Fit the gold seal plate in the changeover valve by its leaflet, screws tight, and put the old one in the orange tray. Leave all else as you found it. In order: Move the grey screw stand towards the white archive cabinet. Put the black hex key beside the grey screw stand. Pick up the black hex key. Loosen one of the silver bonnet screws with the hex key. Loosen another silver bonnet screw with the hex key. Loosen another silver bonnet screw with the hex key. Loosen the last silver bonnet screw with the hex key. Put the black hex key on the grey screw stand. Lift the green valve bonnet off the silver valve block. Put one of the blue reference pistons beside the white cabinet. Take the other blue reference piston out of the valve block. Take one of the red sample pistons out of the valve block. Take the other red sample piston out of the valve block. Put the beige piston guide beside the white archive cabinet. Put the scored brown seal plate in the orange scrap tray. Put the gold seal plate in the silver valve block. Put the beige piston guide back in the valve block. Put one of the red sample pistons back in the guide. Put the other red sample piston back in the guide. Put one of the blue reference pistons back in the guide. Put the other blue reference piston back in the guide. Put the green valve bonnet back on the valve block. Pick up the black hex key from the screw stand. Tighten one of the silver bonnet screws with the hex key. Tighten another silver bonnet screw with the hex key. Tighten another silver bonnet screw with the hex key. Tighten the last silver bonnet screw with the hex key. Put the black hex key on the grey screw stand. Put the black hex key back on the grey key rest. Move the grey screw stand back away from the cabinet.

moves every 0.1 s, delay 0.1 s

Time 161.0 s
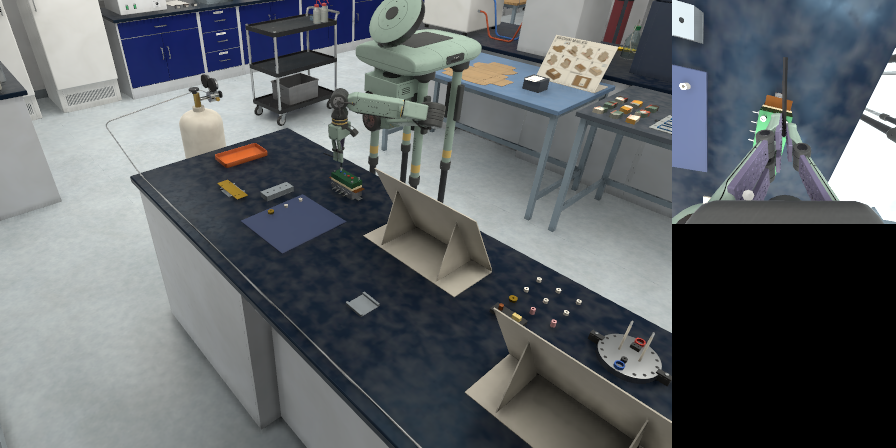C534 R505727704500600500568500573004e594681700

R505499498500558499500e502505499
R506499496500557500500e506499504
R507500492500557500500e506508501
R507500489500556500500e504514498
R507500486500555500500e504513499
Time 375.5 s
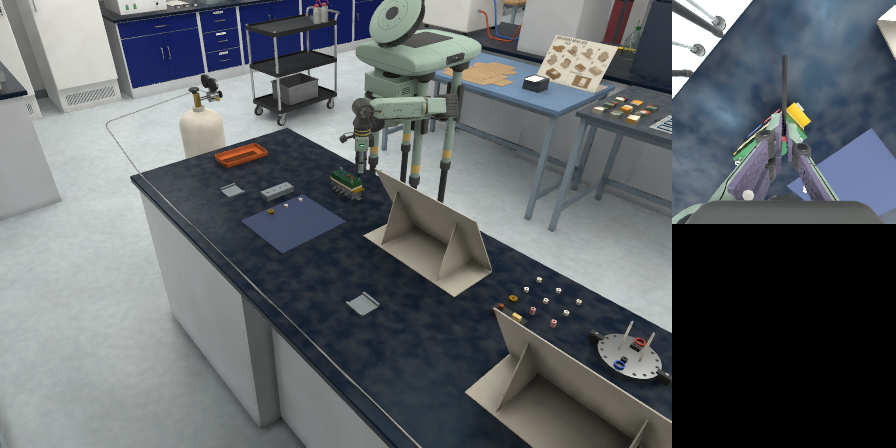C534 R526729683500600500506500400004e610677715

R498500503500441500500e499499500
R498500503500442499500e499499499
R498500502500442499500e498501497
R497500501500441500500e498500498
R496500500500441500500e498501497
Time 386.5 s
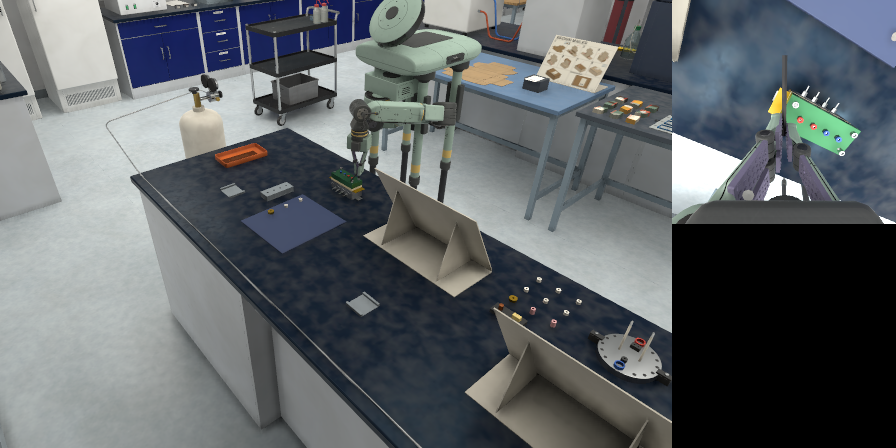C534 R523729681500600500404500529004e608683710

R503500501500441500500e503485511
R503499501500442500500e502491507
R503500502500443500500e504501503
R503500502500441500500e503500503
R502500503500442500500e502501502
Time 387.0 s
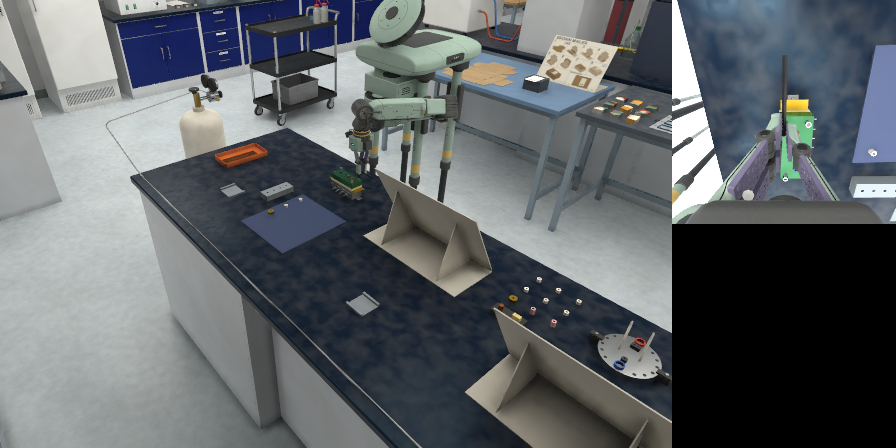C534 R525730682500600500429500430004e609678714

R501500503500442500500e501497503
R500500503500441500500e500499501
R500500503500442500500e500499501
R499500504500441500500e500499501
R498500503501442500500e499502498
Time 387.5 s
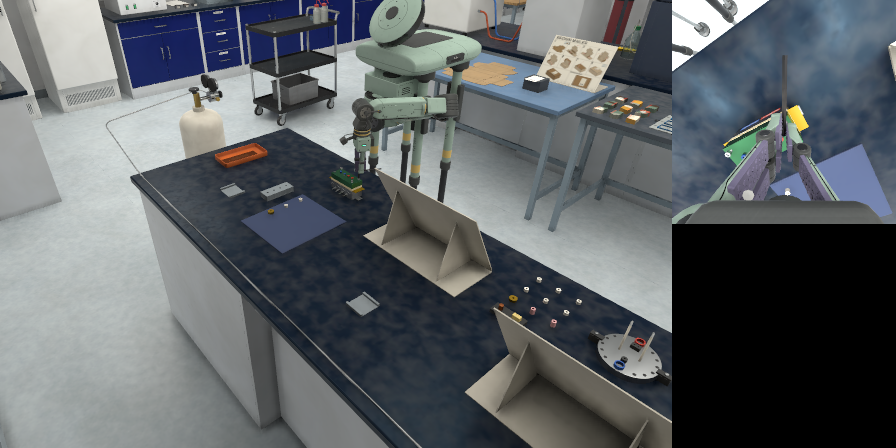C534 R526730683500600500528500404004e610677715

R498499502501443500500e498500498
R497500502500443499500e498499498
R497500502500442499500e498503496
R496500501500441500500e498500498
R497500499500440500500e498499498
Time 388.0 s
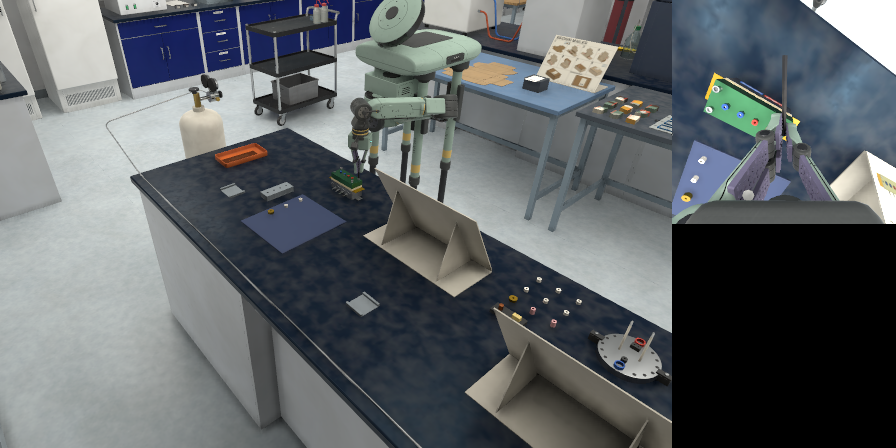C534 R524729685500600500597500477004e609678714

R497500499500442500500e497502496
R497500499500442500500e497499498
R497500498500441500500e497496500
R498500497500443500500e497501497
R499500498500455500500
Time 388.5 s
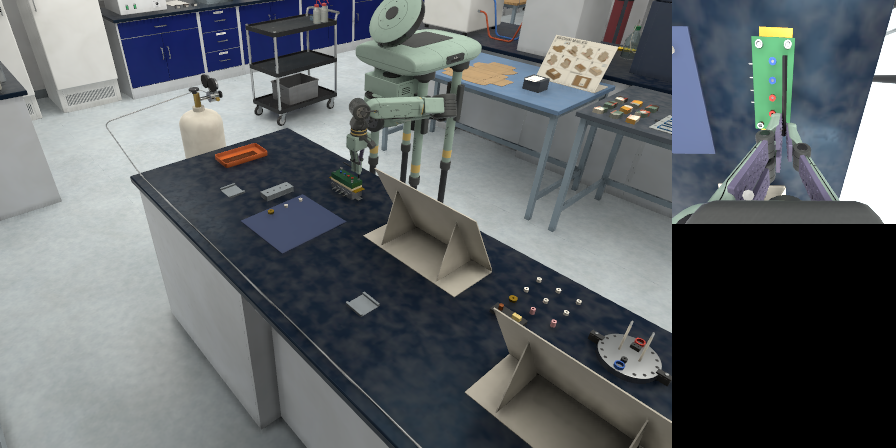C534 R522729684500600500567500574004e608677713

R499500498501470500500e498494502
R500503499500484500500
R500506500500495500500
R500505500
hold
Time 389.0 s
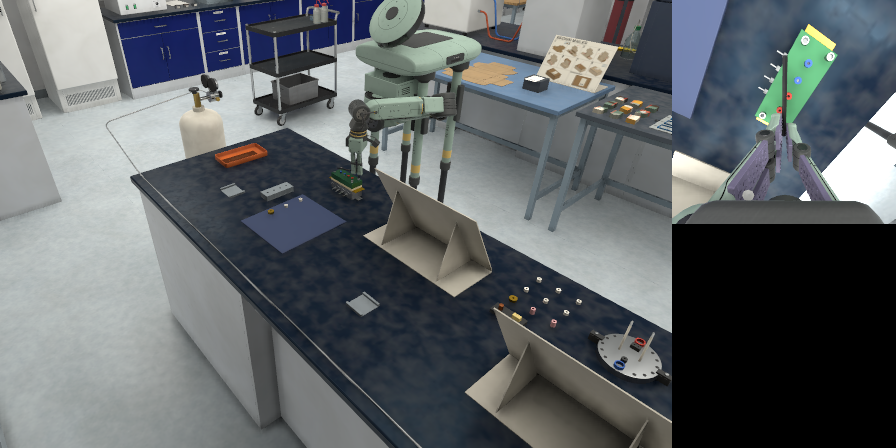C534 R522731683500600500534500594004e607676713

hold
R500501501500514500500
R501500502500529500500
R501500503501542500500
R502500503501552500500e503527489
R502500503501556501500
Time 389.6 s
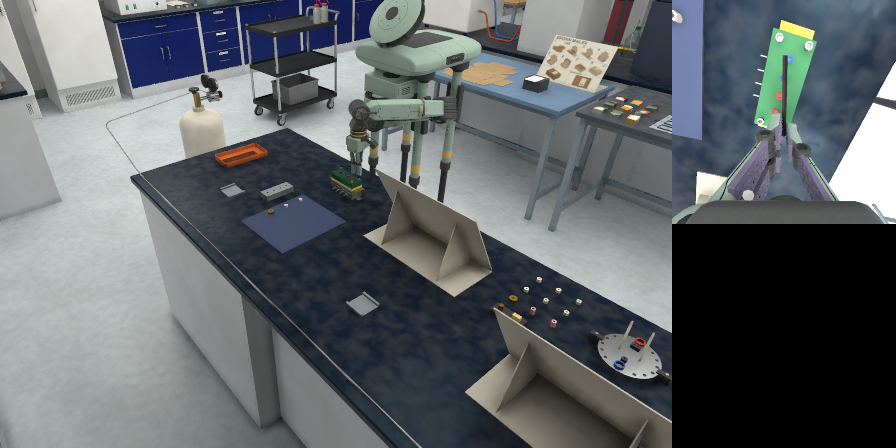C534 R523731684500600500565500576004e608680712

R503500502501555501500e503513497
R503500502500556500500e503503501
R503501501500556500500e503498503
R503501500501557500500e502502501
R503500500501556500500e502501502
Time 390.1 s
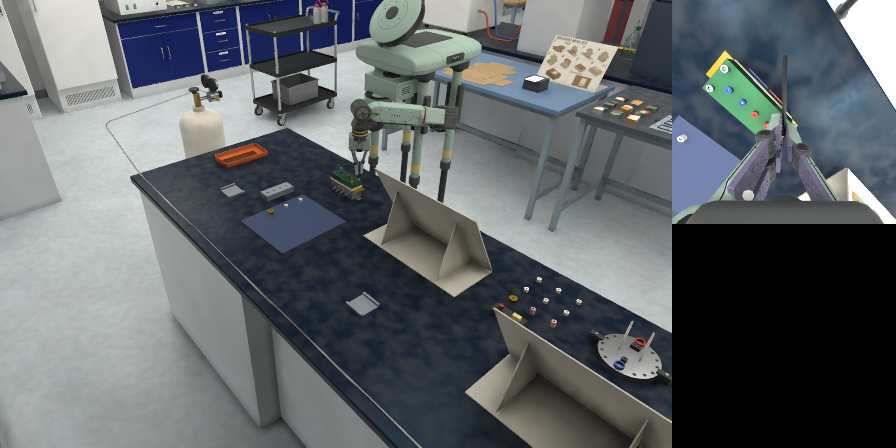C534 R524731684500600500596500473004e609687710

R502500499500556500500e502498503
R502500499500555500500e501500501
R502500499501551500500e501501500
R501500498501546500500e500499500
R500500498501543500500e500501499
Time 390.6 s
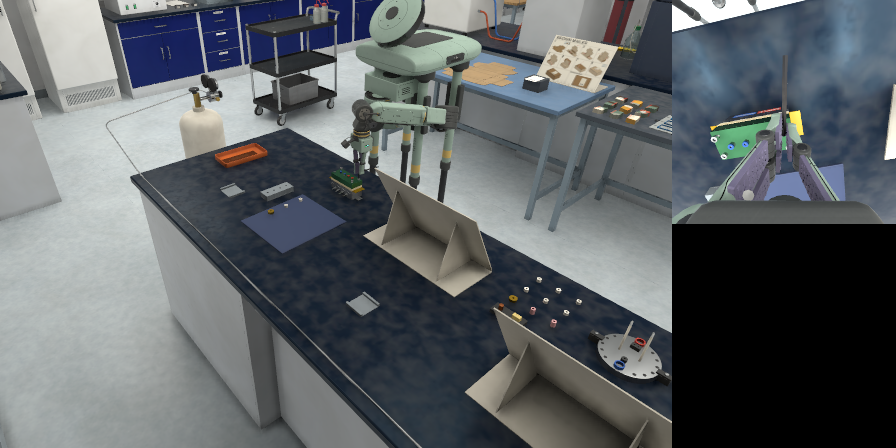C534 R525731683500600500540500408004e610687710

R500500499500542500500e500497501
R500500499500543500500
R499500499500542500500e500499500
R499500498501542500500e499497500
R499500499501542500500
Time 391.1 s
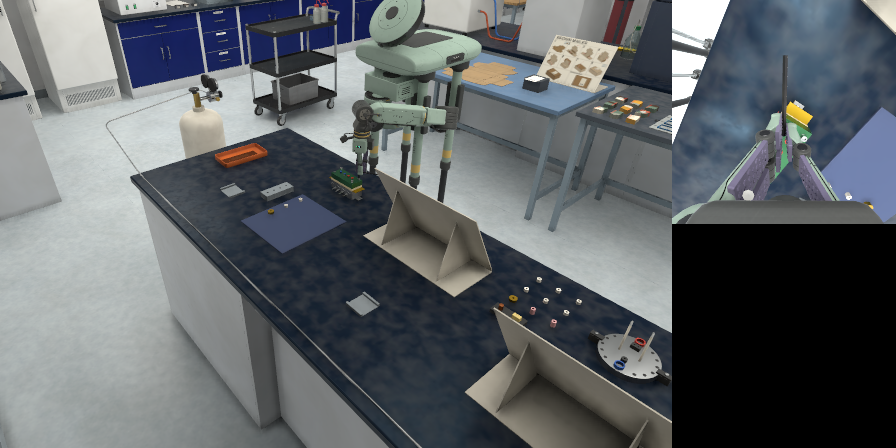C534 R526731682500600500463500407004e610687710

R498500499500543500500e499501498
R498500499500542501500e499498500
R498500500501542501500
R497500500501542500500e498500498
R497500500500543500500e498498499
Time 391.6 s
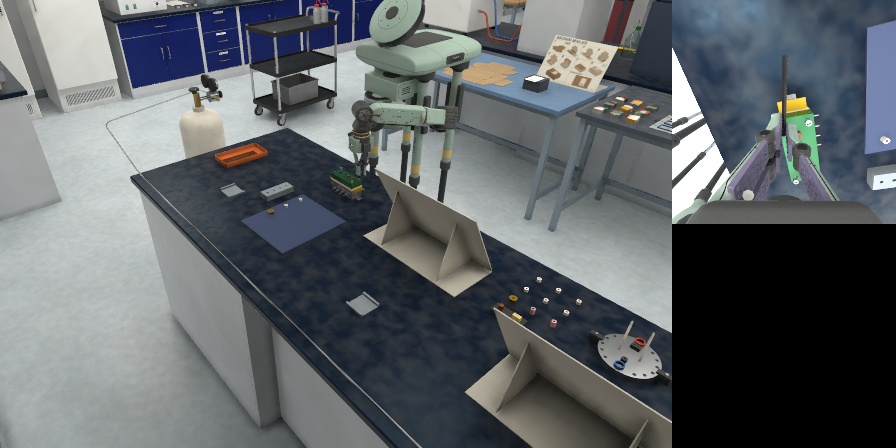C534 R525731681500600500409500459004e609688709

R497500501500541500500e499498499
R498500501500532500500e499495501
R499500501501522500500
R500500500500498500500e500502499
R501500500500490500500
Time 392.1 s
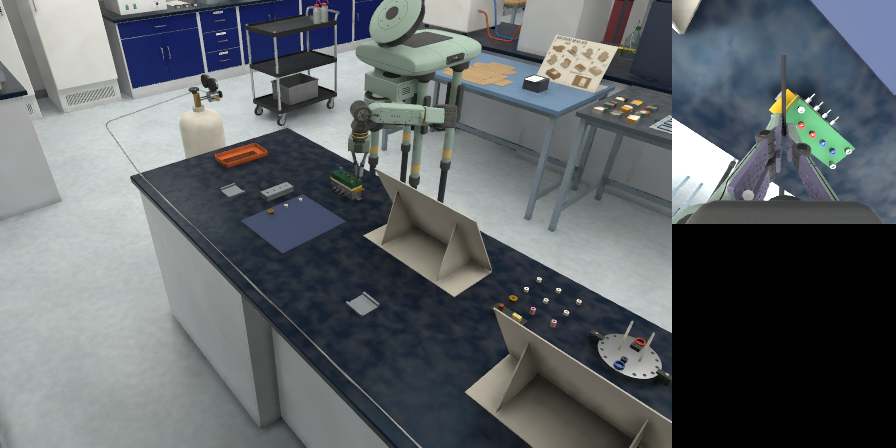C534 R524731681500600500402500519004e608686709

hold
hold
hold
R500496500
R500493500500496499500
R501492500500477499500
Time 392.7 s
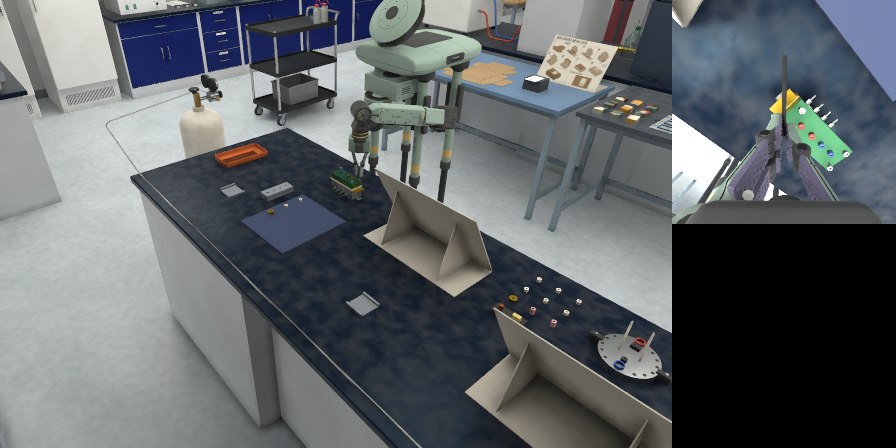C534 R524730681500600500401500510004e608686709

R502494501500456500500
R502495503500446500500e502473515
R500496505500444500500e501481511
R497498507500443500500e500492504
R494500509500444501500e499501499
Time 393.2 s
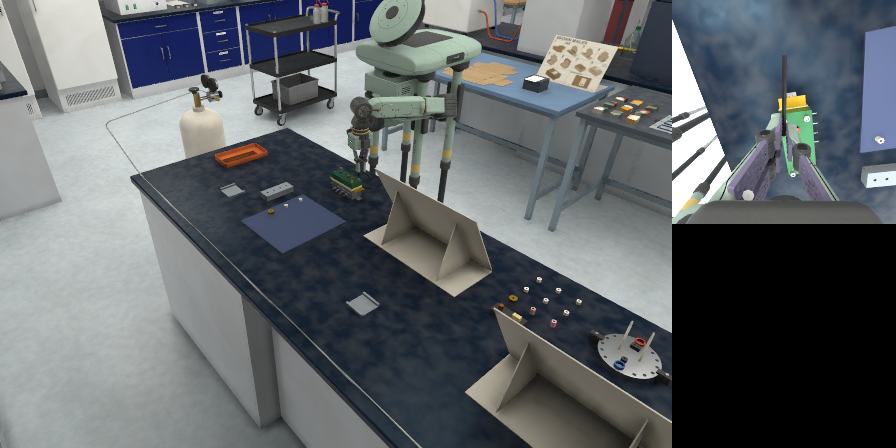C534 R524727682501600500420501440004e608676713

R491500513500443500500e497500497
R488500516500444500500e494498496
R485500517500444500500e492496495
R484500517500446500500e491499492
R484500518500446500500e490499491
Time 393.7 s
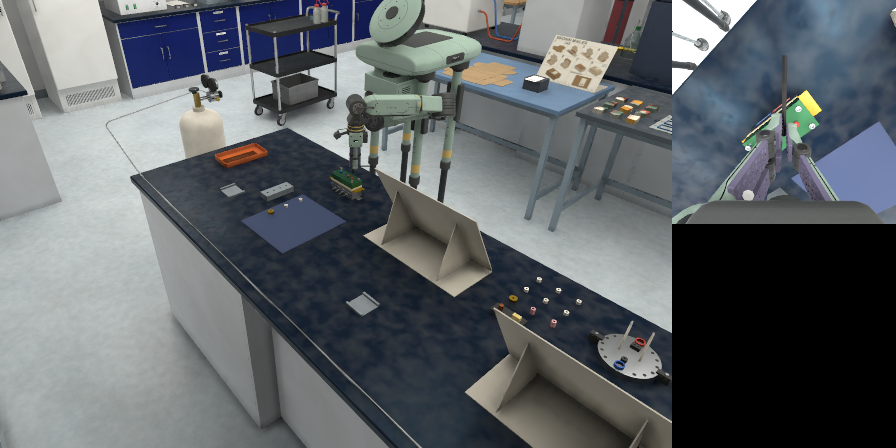C534 R519727689500600500510500400004e606675712

R483500518500445500500e488502489
R483500517500445500500e487501489
R482500516500444500500e486501488
R483499514500443500500e485501488
R485500513500443500500e485503488
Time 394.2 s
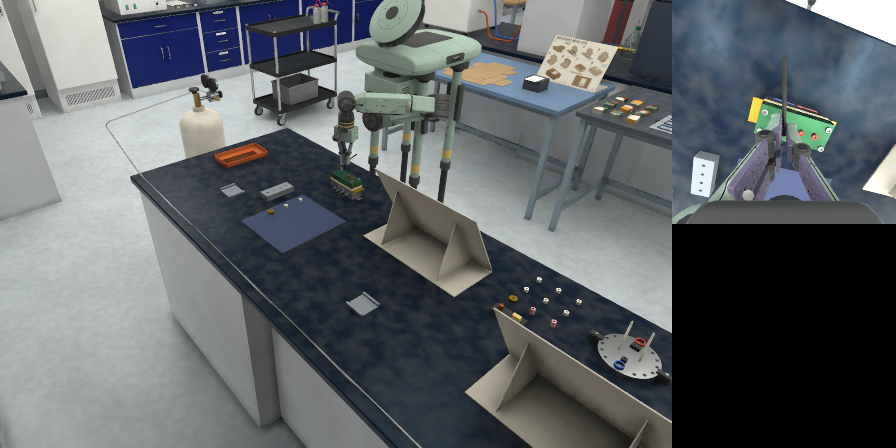C534 R510727698500600500589499455004e599675707

R488500509500444500500e489500492
R490500506500443500500e491498495
R493500503500442500500e493501495
R495501500500443500500e496499498
R497501498500444500500e497498499
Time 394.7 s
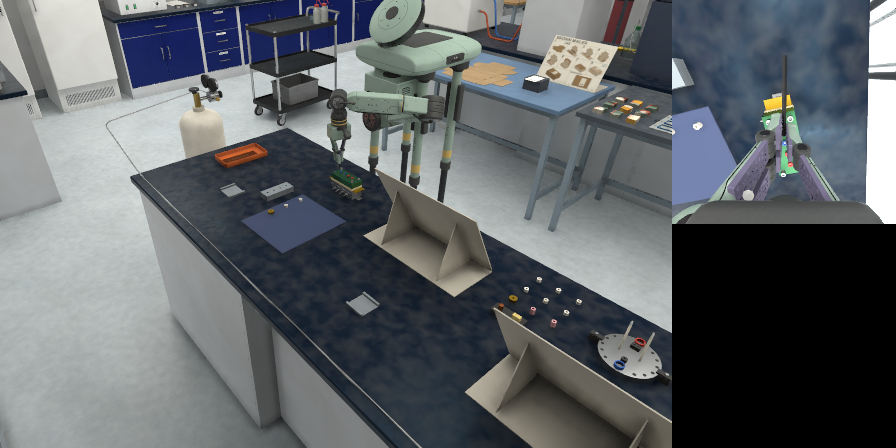C534 R504727703501600500584499554004e593675702

R498501497500445500500e498503497
R499500498500462500500e501503498
R500500499500484500500
hold
hold
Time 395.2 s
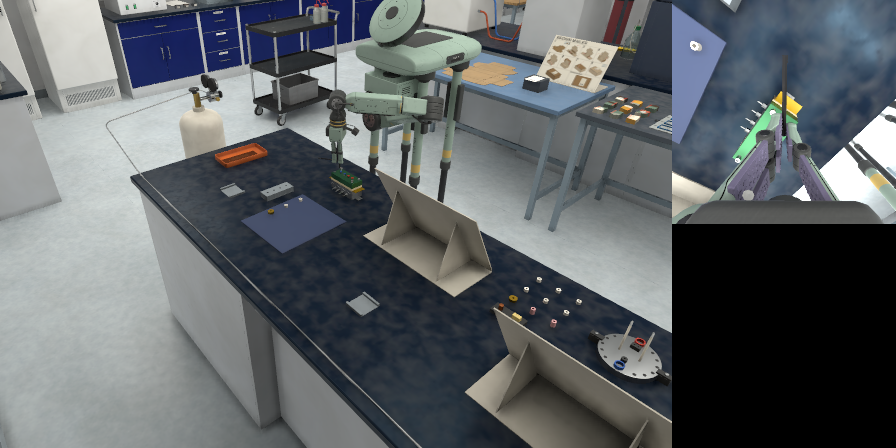C534 R503727702501600500524499597004e593675702

hold
R503501504
R505501507500500501500
R504502506
R502503503
R501505502
